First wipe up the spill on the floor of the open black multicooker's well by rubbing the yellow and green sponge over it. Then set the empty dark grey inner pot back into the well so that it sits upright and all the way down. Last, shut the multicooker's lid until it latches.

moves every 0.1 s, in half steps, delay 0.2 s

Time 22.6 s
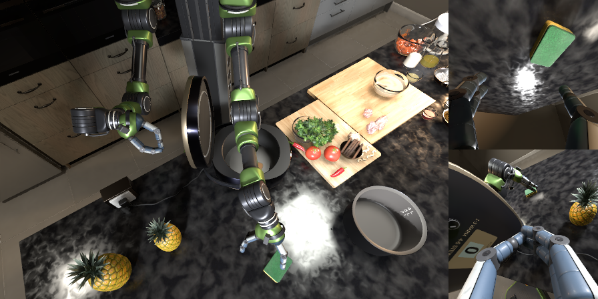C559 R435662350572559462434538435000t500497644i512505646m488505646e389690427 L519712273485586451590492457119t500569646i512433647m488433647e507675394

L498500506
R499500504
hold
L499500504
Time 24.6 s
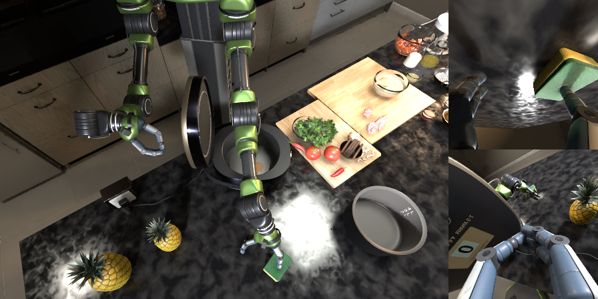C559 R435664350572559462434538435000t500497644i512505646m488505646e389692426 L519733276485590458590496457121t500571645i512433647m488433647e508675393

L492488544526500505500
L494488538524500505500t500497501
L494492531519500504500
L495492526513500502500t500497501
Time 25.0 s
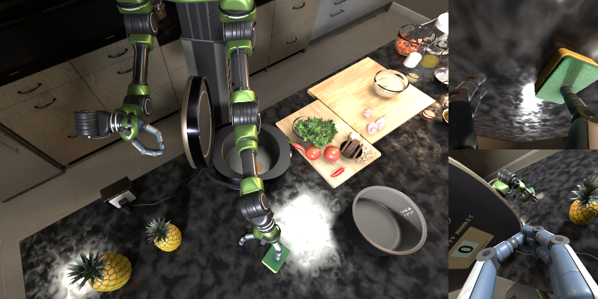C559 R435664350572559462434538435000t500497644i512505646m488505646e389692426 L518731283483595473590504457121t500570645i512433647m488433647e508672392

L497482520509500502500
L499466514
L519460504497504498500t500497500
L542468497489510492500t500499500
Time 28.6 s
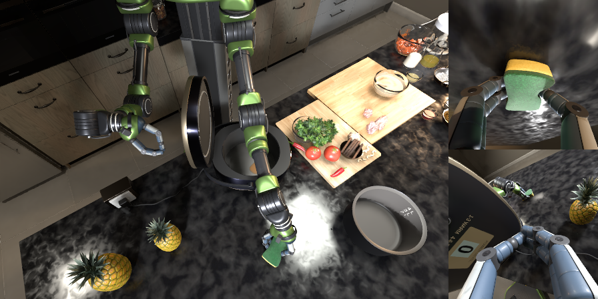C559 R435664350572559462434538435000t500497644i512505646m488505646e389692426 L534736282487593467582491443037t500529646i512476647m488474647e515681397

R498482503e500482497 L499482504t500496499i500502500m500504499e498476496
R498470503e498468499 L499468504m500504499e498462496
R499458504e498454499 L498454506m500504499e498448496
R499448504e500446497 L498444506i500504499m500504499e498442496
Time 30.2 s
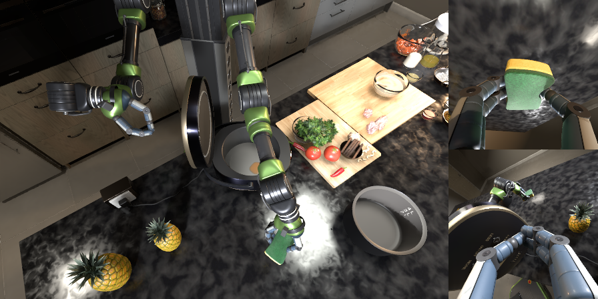C559 R435634350572559462434538435000t500497644i512505646m488505646e389665426 L534707282487593467582491443041t500531646i512473647m488473647e515655397

R498448503e498446499 L498446506e498440496
R498448503e500446497 L498446506e499438494
R498448503e500446497 L498446506e499438494
R498450503e498446499 L498448506e499438494
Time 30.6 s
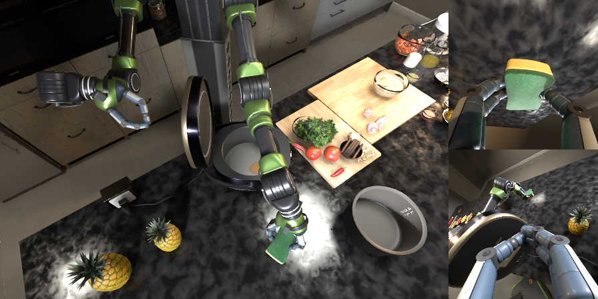C559 R435624350572559462434538435000t500497644i512505646m488505646e389653426 L534697282487593467582491443041t500531646i512473647m488473647e515644397

R496452505e498448499 L498450506e499438494
R498456506e499452502 L498454506e499438494
R499466504e499458502 L498464506e499444494
R498478503 L498476506e499460494
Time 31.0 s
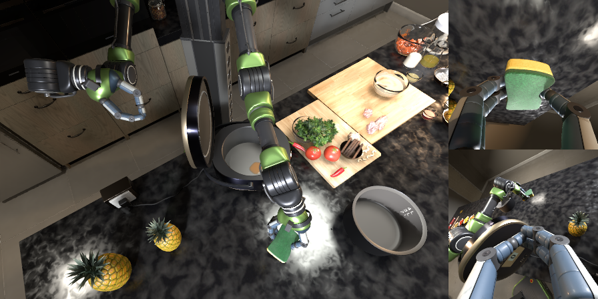C559 R435616350572559462434538435000t500497644i512505646m488505646e389647426 L534689282487593467582491443041t500531646i512473647m488473647e515637397

R498490503
hold
hold
L490488533504498495500t500495499
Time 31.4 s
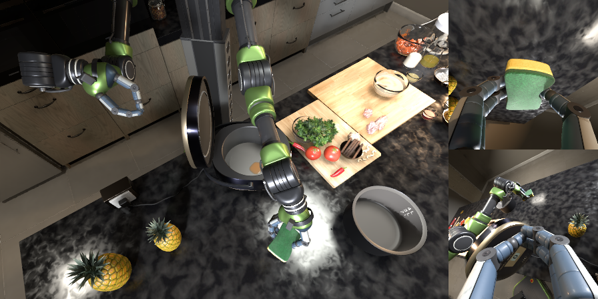C559 R435613350572559462434538435000t500497644i512505646m488505646e389642427 L534686282487593467582491443041t500531646i512473647m488473647e515631397

L484482565509496492500
L471482598514496491500
L465482614516496492500t500494499
L460486620518496493500t500493499
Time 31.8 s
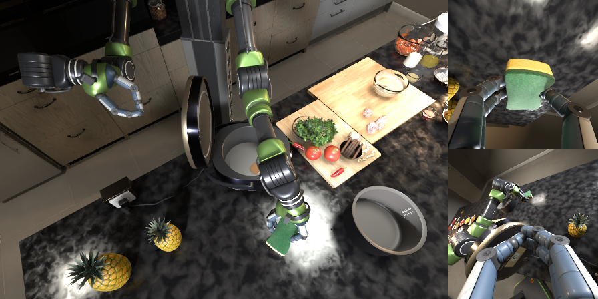C559 R435613349572559462434538435000t500497644i512505646m488505646e389642427 L532684290491595471582490444041t500531646i512473647m488473647e513643403

L460490623519496494500i500506499m500506499
L463484622519498494500
L470478623518498493500i500505499
L476470625515498494500t500494499m500505499
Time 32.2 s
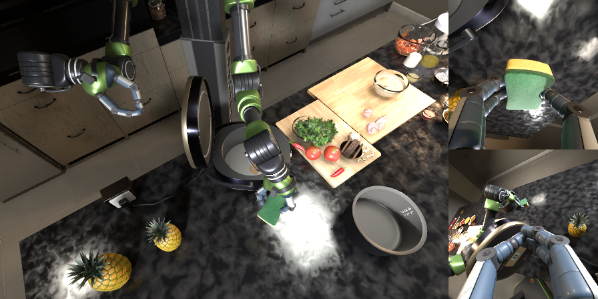C559 R435613350572559462434538435000t500497644i512505646m488505646e389642426 L526682312496598480583493445041t500531646i512473647m488473647e508658415

L479466624512498494500
L481466626511498496500i500504499m500504499
L475472624511500496500t500495499
L464488621514500495500
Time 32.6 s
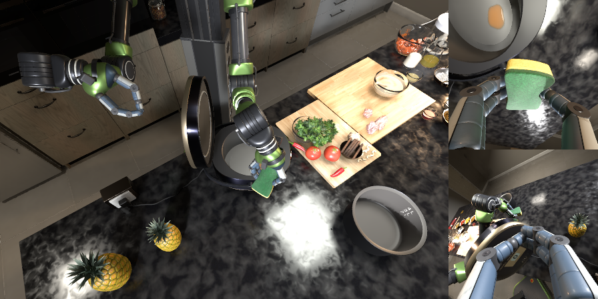C559 R435613350572559462434538435000t500497644i512505646m488505646e389642426 L523677334500599486584493446041t500531646i512473647m488473647e505668425

L452508614516500495500
L439536594519498492500t500494499
L432564571520498490500t500493499i500506499m500506499
L441590546517498490500
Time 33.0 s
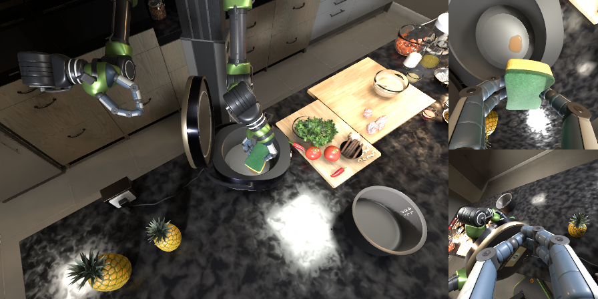C559 R435613350572559462434538435000t500497644i512505646m488505646e389642426 L516678354503600494584494446041t500531646i512473647m488472647e502675436

L460608527512500494500
L479614514507500498500i500505499
L491614508t500494499m500505499
L498602506t500495499
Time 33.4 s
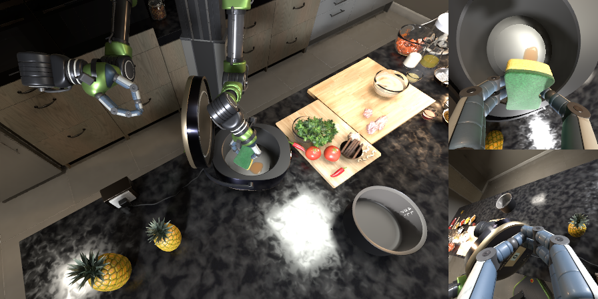C559 R435613350572558462434538435000t500497644i512505646m488505646e389642426 L507696360508600503584495446040t500531646i512473647m488473647e499679446

L499588504
L500568503500500500500i500504499m500504499
L500552503
L499530502
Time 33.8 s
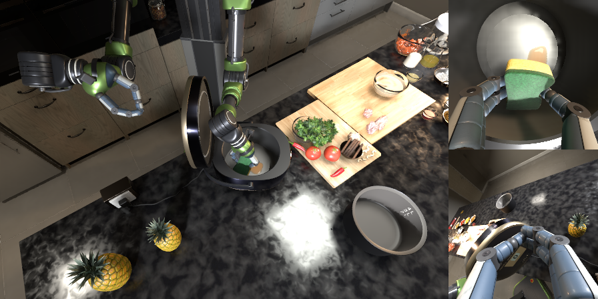C559 R435613350572559462434538435000t500497644i512505646m488505646e389642426 L507713361508600504584495445041t500531646i512473647m488473647e499682451

hold
Lt500494499i500505499m500505499
Lt500493499i500506499m500506499
hold
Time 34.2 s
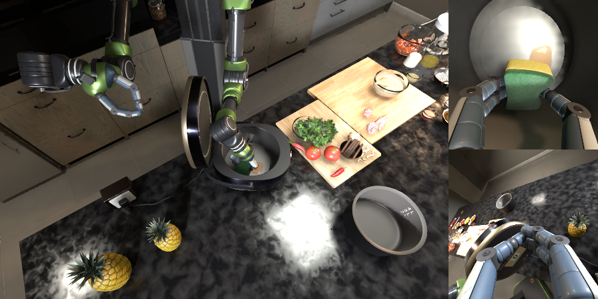C559 R435613350572559462434538435000t500497644i512505646m488505646e389642426 L507717360508600504584495446041t500531646i512473647m488472647e499682452

hold
Lt500494499i500505499
Lt500495499m500505499
L500500500
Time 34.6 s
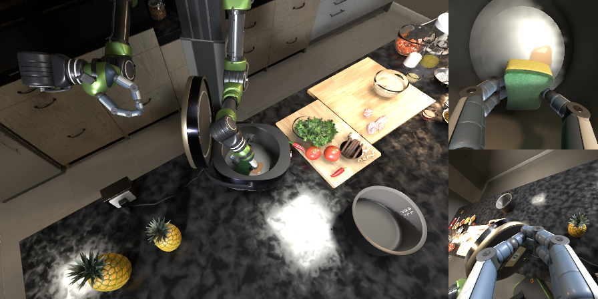C559 R435613350572559462434538435000t500497644i512505646m488505646e389642426 L507717361508600503584495446041t500530646i512473647m488473647e499682452

hold
hold
Li500504499
Lm500504499
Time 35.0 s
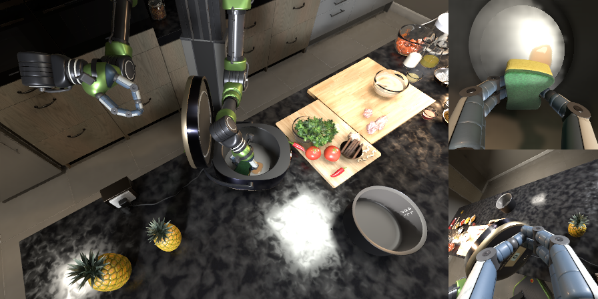C559 R435613350572559462434538435000t500497644i512505646m488505646e389642426 L507717360508600503584495446041t500531646i512473647m488473647e499682452

hold
L506508502
L519526502i500505499m500505499
L530542503t500493499i500506499m500506499
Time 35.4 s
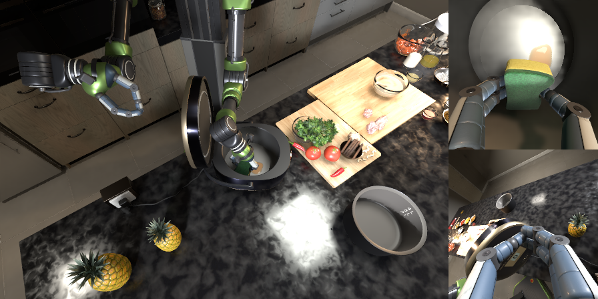C559 R435613350572559462434538435000t500497644i512505646m488505646e389642426 L507717360508600503584495446041t500531646i512472647m488472647e499682452

L539550502499500502500
L548544503
L558526503t500494499
L559512514
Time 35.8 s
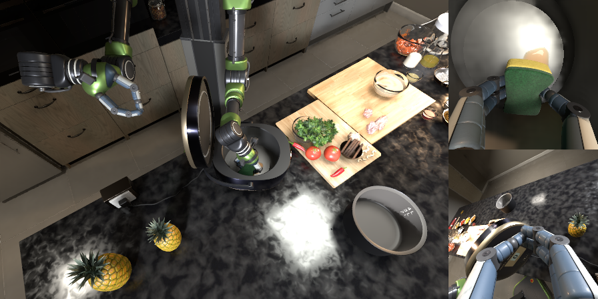C559 R435613350572559462434538435000t500497644i512505646m488505646e389642426 L513725360508600503584496446041t500530646i512472648m488472647e501682453

L555504534t500495499i500505499m500505499
L534502551
L504500561t500496499
L474500551
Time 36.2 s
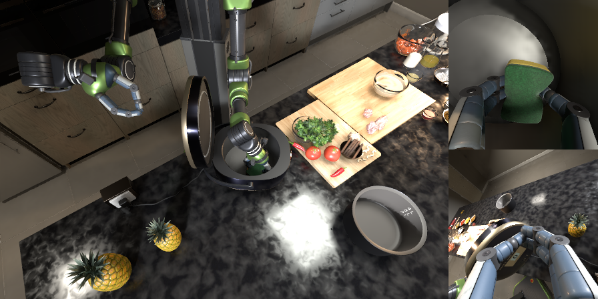C559 R435613350572558462434538435000t500497644i512505646m488505646e389642426 L523727363507600503584496446040t500530646i512473648m488473647e503683456

L454500528
L454500495t500493499i500506498m500505499
L468500463t500491498i500507498m500506499
L493500450t500490498i500507498m500507499
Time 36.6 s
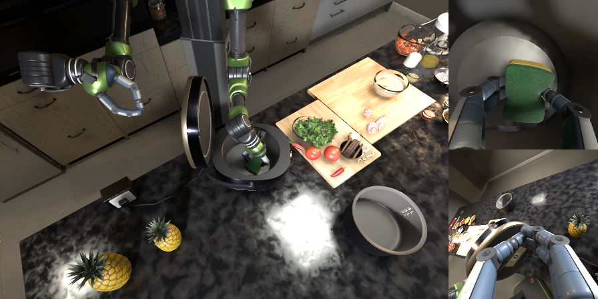C559 R435613350572559462434538435000t500497644i512505646m488505646e389642426 L518727369508600503584495446041t500531646i512473647m488473647e503685463

L522500451
L541500478t500494499i500505499m500505499
L548500513
L532500544
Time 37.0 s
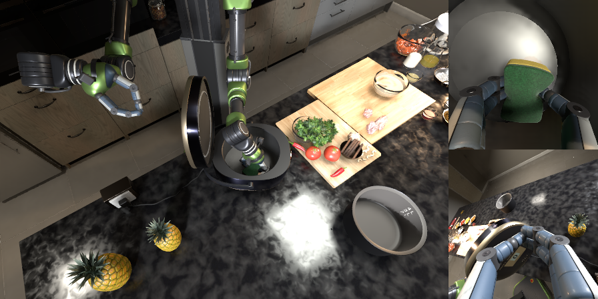C559 R435613349572559462434538435000t500497644i512505646m488505646e389642426 L520727361507600503584495446037t500528645i512474647m488474647e503683455

L503500560t500496500i500504499m500504500
L474500551t500496500
L452500527
L452500494t500495499
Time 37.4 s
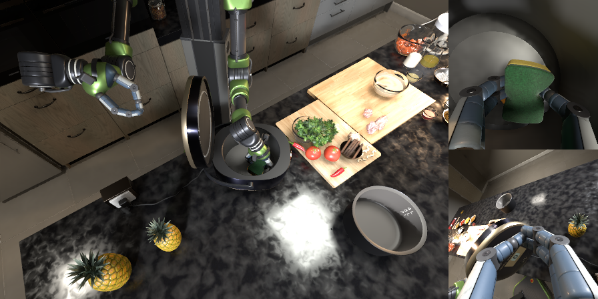C559 R435613350572559462434538435000t500497644i512505646m488505646e389642426 L522727369507600503584495446039t500530646i512474647m488474647e503685463

L468500463
L494500451t500495499
L523500452i500504499
L541500478m500504499
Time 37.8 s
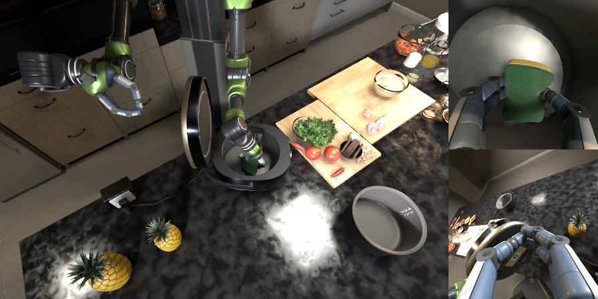C559 R435613350572558462434538435000t500497644i512505646m488505646e389642426 L516727365508600503584495446040t500531646i512473647m488473647e502684458

L548500513
L531500546
L504500561
L474500551t500494499i500505499m500505499
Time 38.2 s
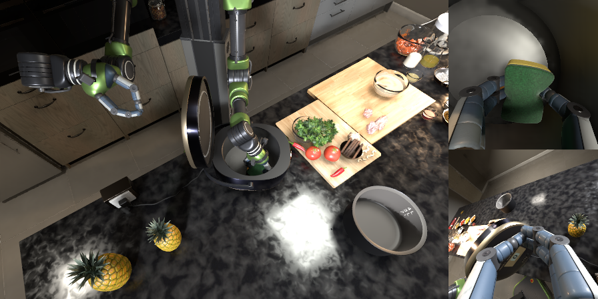C559 R435613349572559462434538435000t500497644i512505646m488505646e389642426 L523727364507600503584496446041t500531646i512473647m488473647e504684458

L454500525t500492499i500506499m500506499
L445498496
L446492475
L452478464t500493499
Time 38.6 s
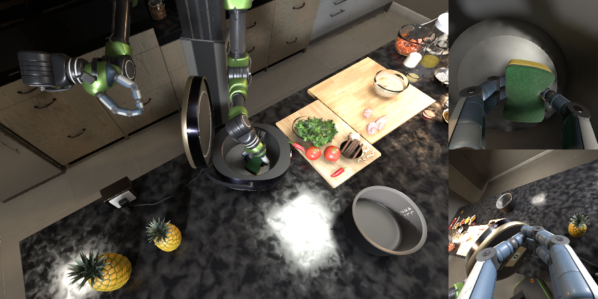C559 R435613350572559462434538435000t500497644i512505646m488505646e389642426 L517727369508600503584495446039t500530646i512474647m488474647e502685463

L460462463t500494499i500505499m500504500
L470452470t500495499i500504499
L477452478
L484462485
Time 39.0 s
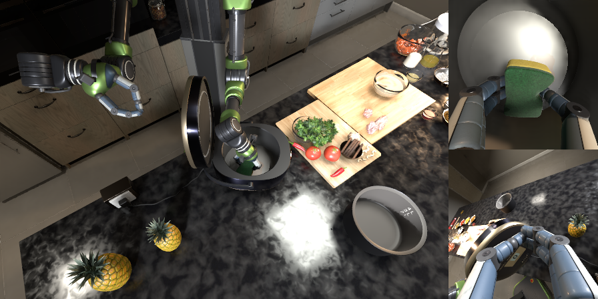C559 R435613349572559462434538435000t500497644i512505646m488505646e389642426 L510722363508600503584495446040t500530646i512474647m488473647e500683456

L489478494502500501500t500495499m500505499
Li500504499
hold
Lt500495499m500504499
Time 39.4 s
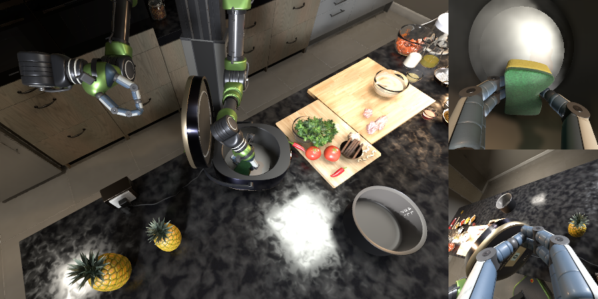C559 R435613350572558462434538435000t500497644i512505646m488505646e389642426 L508717361507600504584496446041t500530646i512473647m488473648e500682452

hold
L499476502
L499436502498500499500m500505499
L500398500i500505499
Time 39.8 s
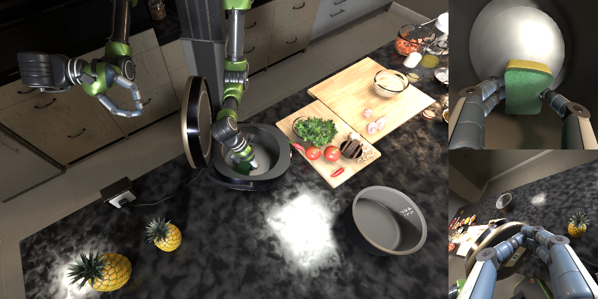C559 R435613350572559462434538435000t500497644i512505646m488505646e389642426 L508717361507600504584496446041t500531646i512473647m488472648e500682452

L500378500t500494499
L506372499499500502500m500506499
L515372494496500502500
L532382481492500504500
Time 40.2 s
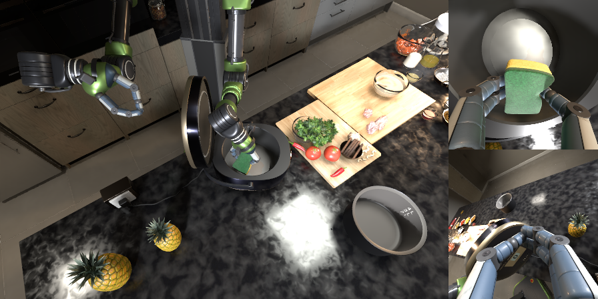C559 R435613350572558462434538435000t500497644i512505646m488505646e389642426 L508697360507600503584495446041t500531646i512473647m488472648e499680446

L550398463486500505500m500505499
L564420441482500507500
L564444418482500504500t500495499
L556470399485500504500
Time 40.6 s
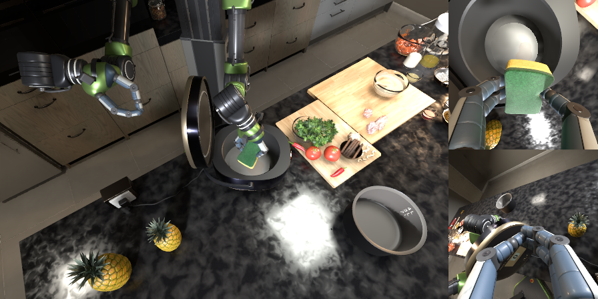C559 R435613350572558462434538435000t500497644i512505646m488505646e389642426 L515678354504600495584494446041t500531646i512473647m488472648e501675435

L540492387486498502500
L527510380487498500500t500494499
L519520379488500499500
L513526380488502499500t500493499i500506499m500506499
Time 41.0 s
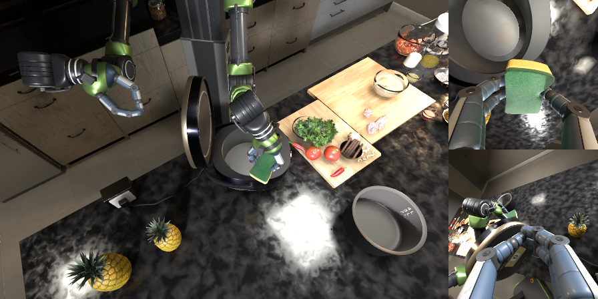C559 R435613350572559462434538435000t500497644i512505646m488505646e389642426 L523674336502599488584492447041t500531646i512473647m488472648e505669426

L513528380487502500500
L517524380484502501500
L525516381482502501500t500494499i500505499m500505499
L529508384479502502500t500495499
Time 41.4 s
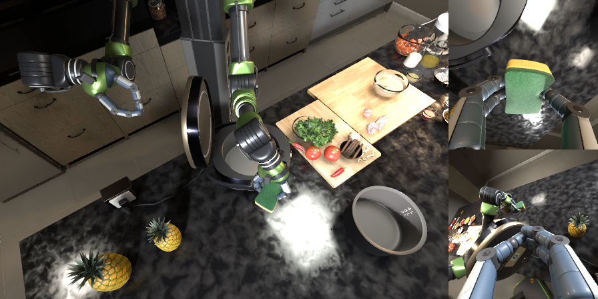C559 R435613350572559462434538435000t500497644i512505646m488505646e389642426 L526680311502598481584488447041t500531646i512473647m488473648e507656412

L534502388479502502500
L533500397479504502500i500504499
L528500409479504502500m500504499
L520502427483504502500
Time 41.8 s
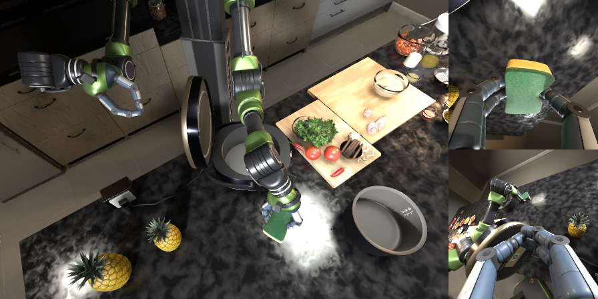C559 R435613350572559462434538435000t500497644i512505646m488505646e389642426 L532681289500596471583484447041t500531646i512473647m488473648e510641401

L513504442485506504500
L505504464489506504500
Li500505499m500505499
Lt500494499
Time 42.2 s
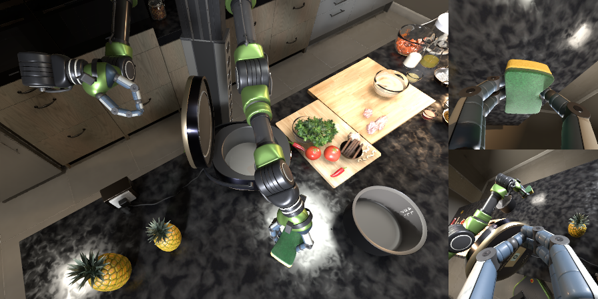C559 R435613350572559462434538435000t500497644i512505646m488505646e389642427 L535682276497593463582481446041t500531646i512472647m488472648e513623393

hold
hold
hold
hold
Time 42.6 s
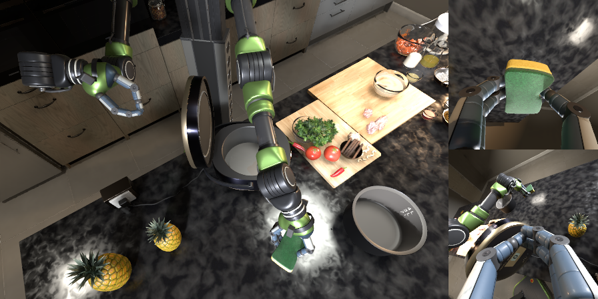C559 R435613350572559462434538435000t500497644i512505646m488505646e389642427 L535682275496592462582481446041t500531646i512473647m488472648e514619392

R498502503 L497498510
R498508503e500506497 L497504510e498508499
R498520503e500516497 L497516510e498522499
R498532503e500530497 L497530510e497536500
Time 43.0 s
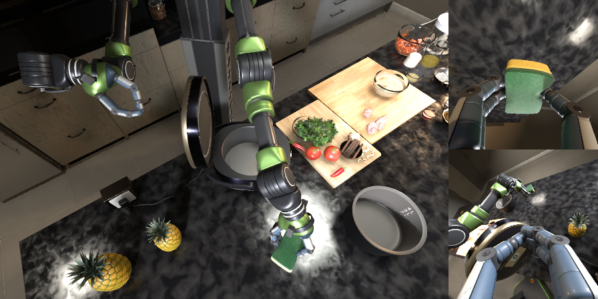C559 R435613350572559462434538435000t500497644i512505646m488505646e389642427 L535683275496592462582481446041t500531646i512473647m488472648e514620392

R498542503e500540497 L496540509e498540499
R498554503e500548500 L497550508e498534496
R499564504e499556502 L498560509e499524492
R499562504e499556502 L498558509e500528493
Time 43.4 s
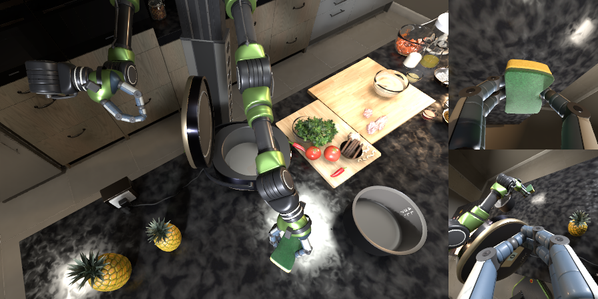C559 R435621350572559462434538435000t500497644i512505646m488505646e389650427 L535690275496592462582481446041t500531646i512473647m488472648e513627392

R498558506e500554500 L497556510e500540497
R496552505e498550499 L497550510e498552499
R496552505e500550497 L497548510e497556500
R498554503e498550499 L497550510e497554500
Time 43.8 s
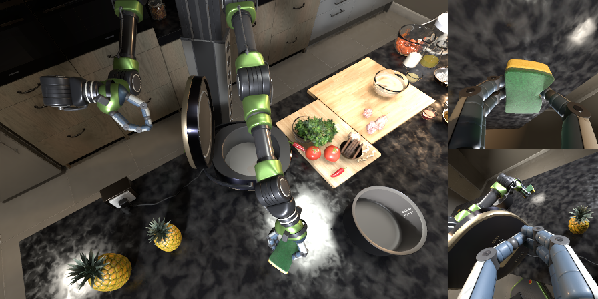C559 R435632350572559462434538435000t500497644i512505646m488505646e389661427 L535702275496592462582481446041t500531646i512473647m488472648e514634391

R498554503e500550497 L497550510e497554500
R498554503e500550497 L497550510e497556500
R499554504e498550499 L498550509e497554500
R499552504e500550497 L497550510e499556502
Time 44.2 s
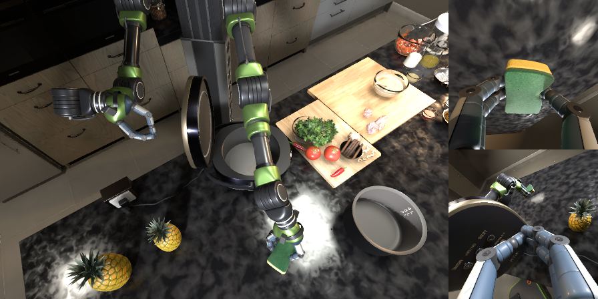C559 R435642350572559462434538435000t500497644i512505646m488505646e389670427 L535711275496592462582481446041t500531646i512473647m488472648e514644391

R499552504e500550497 L498550509e498554499
R498552503e500548497 L498548509e499556502
R498554503e498550499 L498550509e497554500
R498554503e498550499 L498550509e497554500
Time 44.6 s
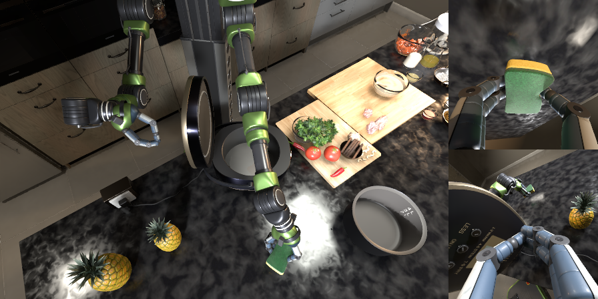C559 R435652350572559462434538435000t500497644i512505646m488505646e389680427 L535722275496592461582481446041t500531646i512473647m488472648e514654391

R498552503e498550499 L497550510e497556500
R498548503e500546497 L497544510e499562502
R498538503e499540494 L497536510e498572506
R499526504e499530494 L498524509e498560506
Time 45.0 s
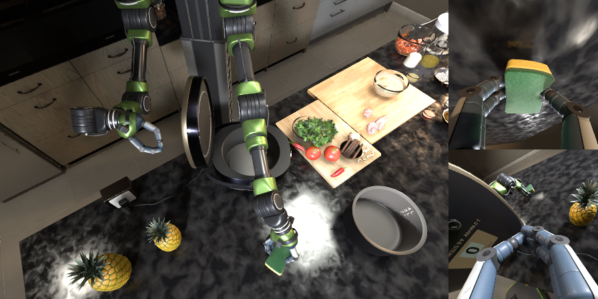C559 R435662350572559462434538435000t500497644i512505646m488505646e389690427 L535731276496592462582481446041t500531646i512473647m488472648e514664391

R499512504 Le498532503
hold
hold
R498500503
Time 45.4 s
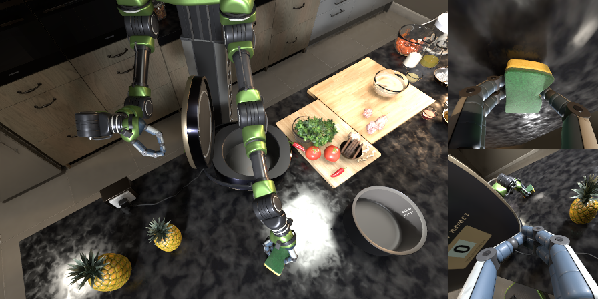C559 R435665350572559462434538435000t500497644i512505646m488505646e389694426 L535735275496592462582481446041t500531646i512473647m488472648e514673392

hold
hold
Lt500495499
Lt500499500i500500499m500500499
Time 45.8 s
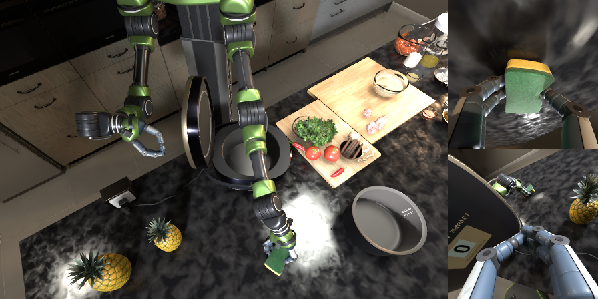C559 R435665350572559462434538435000t500497644i512505646m488505646e389694426 L535735276496592462582481446041t500531646i512473647m488472648e514672392

Lt500510500i500489500m500489500
Lt500518500i500480500m500480500
Lt500517499i500481499m500481499
Lt500512499i500486499
